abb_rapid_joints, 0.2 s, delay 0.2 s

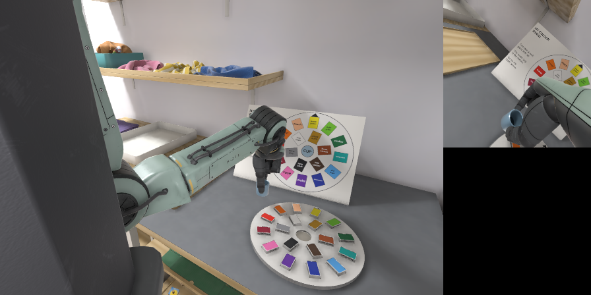R joints 59 -1 105 20 -71 -36, 387 -358 94, 0 -3 -100, 91 -42 1, 22, tips 20 27 149, 21 81 150, 8 55 76, -14 51 67. Torso joints 775. Base. Camera -204 -163 484, 91 -10 -40, -11 -99 0
MoveAbsJ [59.1,-1.5,104.7,19.7,-71.1,-35.6], vmax, fine, tool0;
g_MoveTo 21.6;
Set_thumb [19.5,26.9,148.7];
Set_index [20.5,80.7,150.2];
Set_middle [8.3,54.5,75.6];
Set_ring [-14.3,51.5,67.1];
Set_torso [774.8];
Set_base [0.0,0.0,0.0];

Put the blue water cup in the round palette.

MoveAbsJ [76.8,0.2,99.4,27.9,-74.9,-53.7], vmax, fine, tool0;
g_MoveTo 6.1;
Set_thumb [20.5,38.6,146.7];
Set_index [21.3,70.7,147.9];
Set_middle [8.3,53.7,76.3];
Set_ring [-14.3,51.5,67.0];
Set_base [0.0,0.1,0.0];
